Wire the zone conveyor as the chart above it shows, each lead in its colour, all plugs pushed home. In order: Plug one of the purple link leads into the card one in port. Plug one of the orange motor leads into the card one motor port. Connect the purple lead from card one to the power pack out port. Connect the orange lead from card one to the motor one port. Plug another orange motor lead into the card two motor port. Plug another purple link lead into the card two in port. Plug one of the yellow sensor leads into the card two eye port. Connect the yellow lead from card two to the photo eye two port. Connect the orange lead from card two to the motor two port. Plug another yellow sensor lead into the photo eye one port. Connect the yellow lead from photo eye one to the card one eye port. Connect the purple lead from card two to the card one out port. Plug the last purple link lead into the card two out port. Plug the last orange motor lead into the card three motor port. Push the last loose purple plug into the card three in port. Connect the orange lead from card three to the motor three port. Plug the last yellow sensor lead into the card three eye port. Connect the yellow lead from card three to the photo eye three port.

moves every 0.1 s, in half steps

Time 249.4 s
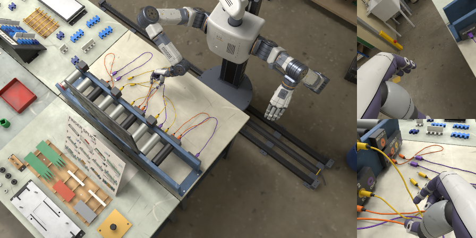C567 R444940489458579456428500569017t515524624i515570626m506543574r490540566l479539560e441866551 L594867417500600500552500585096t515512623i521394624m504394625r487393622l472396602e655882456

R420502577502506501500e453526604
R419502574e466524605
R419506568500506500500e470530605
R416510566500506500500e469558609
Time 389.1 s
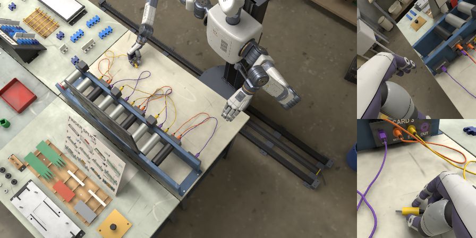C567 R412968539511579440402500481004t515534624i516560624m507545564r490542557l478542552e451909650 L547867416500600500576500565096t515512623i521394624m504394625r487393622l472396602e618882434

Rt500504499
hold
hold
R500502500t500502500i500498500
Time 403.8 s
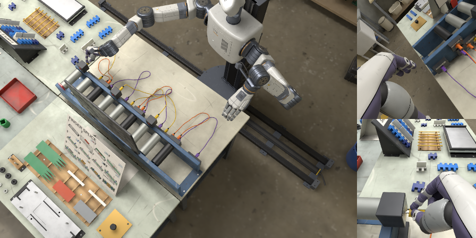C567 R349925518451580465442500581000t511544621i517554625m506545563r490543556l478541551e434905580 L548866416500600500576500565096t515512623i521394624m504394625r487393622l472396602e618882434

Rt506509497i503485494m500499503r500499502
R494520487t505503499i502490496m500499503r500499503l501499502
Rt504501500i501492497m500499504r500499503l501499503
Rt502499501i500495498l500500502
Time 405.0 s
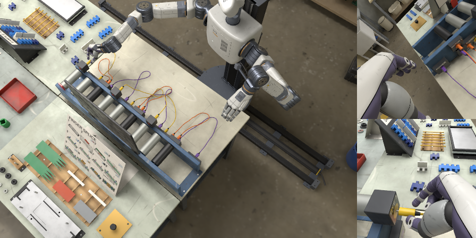C567 R352926523454580461435500576007t515531624i515563625m507543574r490540566l478539559e432907592 L547867416500600500576500565096t515512623i521394624m504394625r487393622l472396602e617882434

R508514515500488500500
R505512507
R502508502500498500500
hold
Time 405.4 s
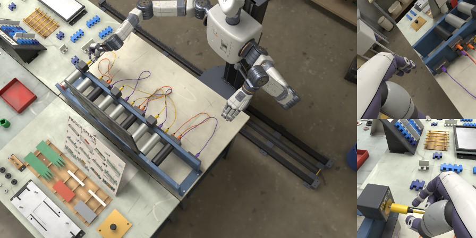C567 R354928525456580459431500573008t515531624i515563625m507543574r490540566l478539559e432908598 L547867416500600500576500565096t515512623i521394624m504394625r487393622l472396602e617882434

hold
hold
Rt500505500i500496500
R500500500500504500500
Ri500496500
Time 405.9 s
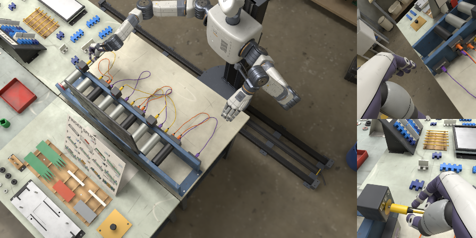C567 R354928525455579459432500574002t515535624i516560625m507543574r490540566l478539559e432908597 L547867416500600500576500565096t515512623i521394624m504394625r487393622l472396602e617882434

R500500498500504500500t500504500i500496500
R500500498500506500500t500504500i500496500
R498500498500506500500t500504500i500496500
R496500497500504500500i501495500
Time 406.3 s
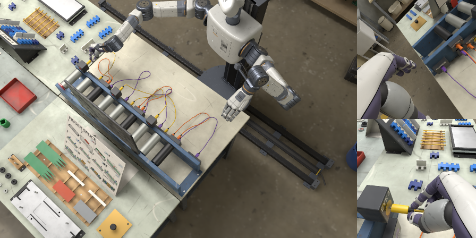C567 R354928525454579461435500576000t514538625i516557626m507543574r490540566l478539559e432908595 L547867416500600500576500565096t515512623i521394624m504394625r487393622l472396602e617882434

R497498496500504500500t501503499i501497499
R493498489500508500500t502507497i501493497m500500498r500500498l501500498
R492498483500512500500t503513496i502488495m500500497r500500497
R493500477500514500500t503513496i502487495m500500497l501501497
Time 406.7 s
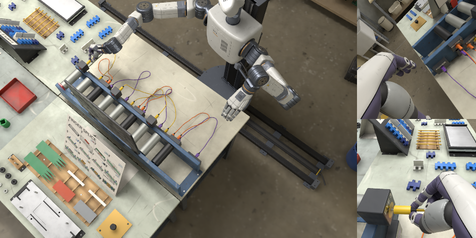C567 R353928524452580464440500580000t512540623i516556625m507543572r490540564l479539558e432907591 L547867416500600500576500565096t515512623i521394624m504394625r487393622l472396602e617882434

R495500473500514500500i502487496m500500497r500500497
R498502469500512500500m500500497r500500497l501500498
R498502469498508502500m500500497r500500497l500500498
R497502475500504502500
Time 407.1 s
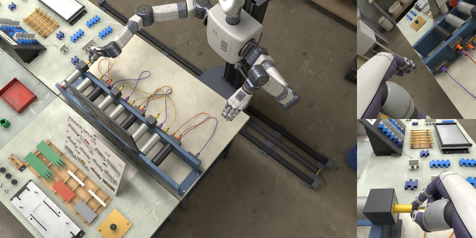C567 R353928521449580469448500585000t511543623i515560627m507544568r491540561l479540555e433907583 L547867416500600500576500565096t515512623i521394624m504394625r487393622l472396602e617882434

Rm500500497r500500497l500500498
hold
Ri503483494m500500497r500501498l500501498
R496502483t505507498l500500499
R499502492498498500500t505499500i502491497m500500501r499500501l500500501
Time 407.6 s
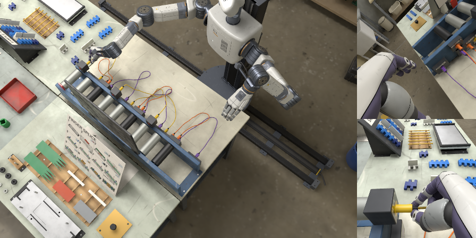C567 R353928521448580470449499586000t511544622i515560627m507544565r491541558l479540552e433906582 L547866417500600500576500565096t515512623i521394624m504394625r487393622l472396602e617882434

R500502500500500500500t504484502i500505499m500498504r500498503l501498503
R500502500t504475502i500516499m499500507r500500505l500500504
R500498498t503475501i499518499r500500505l500500504
R505486505m500501504l500499503
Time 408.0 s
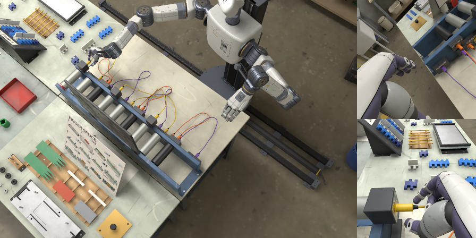C567 R353928520448580470449499586021t515522625i515573626m506543571r490540562l479539556e433906583 L547867416500600500576500566096t515512623i521394624m504394625r487393622l472396602e617882434

R512474514t501495500i500504500r500500502l500500502
R531460524500498500500t500499500m500500502r500500502l500500502e498472546
R555454529500494500500i500499500e497462566
R581466517500486500500m500500501
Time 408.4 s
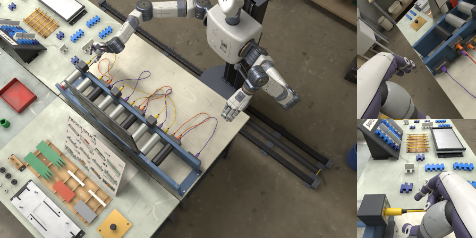C567 R359920525448579469447499585029t515516624i515577626m506543574r490540565l478539559e432901592 L547867416500600500576500565096t515512623i521394624m504394625r487393622l472396602e617882434

R600482495500478498500
R606492476500476498500
R605496465500474498500
R598498462500474498500
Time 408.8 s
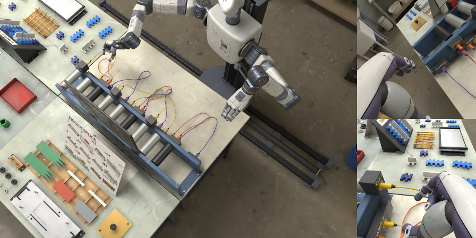C567 R381917521454579460434499575029t515516624i515577625m506543574r490540566l478539559e432901600 L547867416500600500576500565096t515512623i521394624m504394625r487393622l472396602e617882434

R587498465498476498500e501490506
R566500474498482498500e502482502
R542498485500488500500e502484502
R519500492
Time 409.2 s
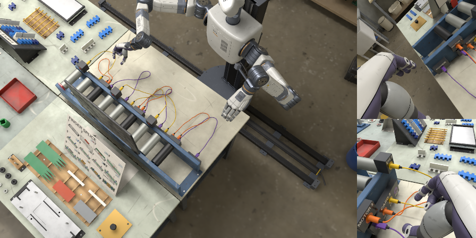C567 R396917516460579454424500565029t515516624i515577625m506543574r490540566l478539559e433898601 L547867416500600500576500565096t515512623i521394624m504394625r487393622l472396602e618882434

hold
hold
hold
R511500491
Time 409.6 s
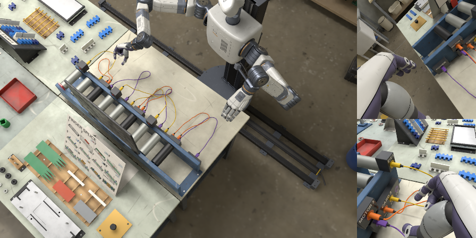C567 R397917515460579454424500565029t515516624i515577625m506543574r490540566l478539559e433898601 L547867416500600500576500565096t515512623i521394624m504394625r487393622l472396602e618882434

R525500479500498500500
R548500460500496500500e503474464
R566500446500496498500e508448453
R581498434500496500500e516430438
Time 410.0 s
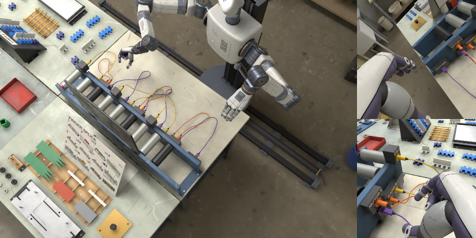C567 R406917507462580453423500563029t515516624i515577625m506543574r490540566l478539559e433893594 L547867416500600500576500565096t515512623i521394624m504394625r487393622l472396602e618882434

R588498429500496500500e523428428
R588498427500494498500e530430423
R588500429500494498500e541426421
R588500429500494498500e549428420
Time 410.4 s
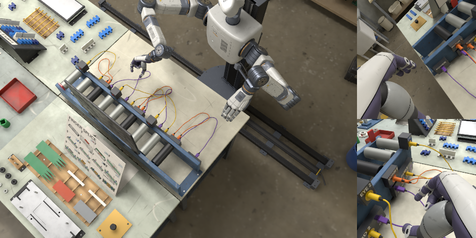C567 R423917494463579452421500561029t515516624i515577625m506543574r490540566l478539559e440877578 L547867416500600500576500565096t515512623i521394624m504394625r487393622l472396602e617882434

R586498431e549450420
R583498432500494500500e551458422
R575500439e547470432
R554498457500496498500
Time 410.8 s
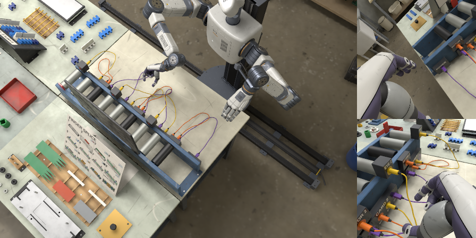C567 R443917477465579450418500558029t515516624i515577625m506543574r490540566l478539559e451867561 L547867416500600500576500565096t515512623i521394624m504394625r487393622l472396602e617882434

R532500474
R514500488
hold
hold
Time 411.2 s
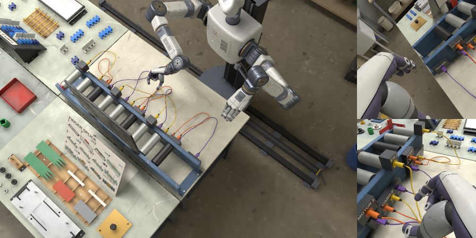C567 R447917474466580450418501557029t515516624i515577625m506543574r490540566l478539559e453867557 L547867416500600500576500565096t515512623i521394624m504394625r487393622l472396602e617882434

hold
hold
hold
hold
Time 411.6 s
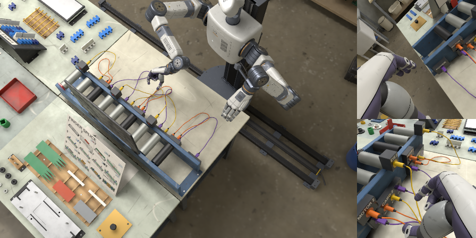C567 R447917474466580450418501557029t515516624i515577625m506543574r490540566l478539559e453867557 L547867416500600500576500565096t515512623i521394624m504394625r487393622l472396602e617882434

hold
hold
hold
hold
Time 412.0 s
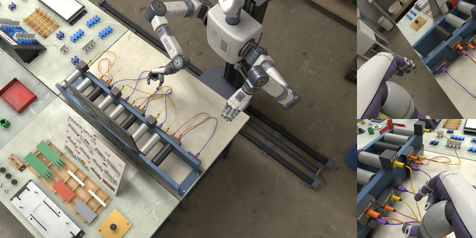C567 R447917474466580450418501557029t515516624i515577625m506543574r490540566l478539559e453867557 L547867416500600500576500565096t515512623i521394624m504394625r487393622l472396602e617882434

done
